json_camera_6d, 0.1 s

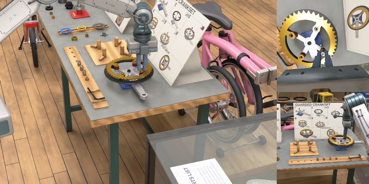R 13 -98 1801, -1 84 54, 98 -11 18, 11. Base. Camera 985, 1 -84 -54
{"arm": {"position": [0.013, -0.098, 1.801], "rotation": [-0.212, -0.530, 0.821, 0.977, -0.106, 0.184], "gripper": 0.011}, "base": [0.000, 0.000, 0.000]}

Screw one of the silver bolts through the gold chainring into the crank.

{"arm": {"position": [0.013, -0.098, 1.801], "rotation": [0.289, -0.520, 0.804, 0.957, 0.163, -0.239], "gripper": 0.000}, "base": [0.000, 0.000, 0.000]}
